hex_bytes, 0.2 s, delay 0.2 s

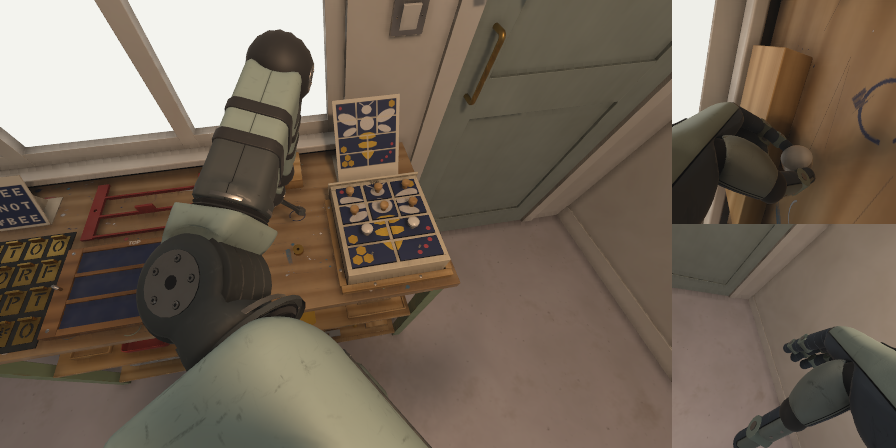R 518 355 -72, 0 100 0, 73 0 69, 81, tips 13 -10 103, 18 89 104, 3 90 105, -11 90 102. L -189 677 494, -32 95 1, -5 -1 -100, 13, tips 15 -22 104, 12 -57 105, 5 -38 53, -9 -36 47. Base. Head 47 58. Camera 713, 0 85 52, 100 0 0

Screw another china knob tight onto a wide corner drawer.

7FE8038028008008000008008008008008008008008008008008008007F97FD7EB814B7180BFFF7F2806807800800800800800800800800800800800800800800
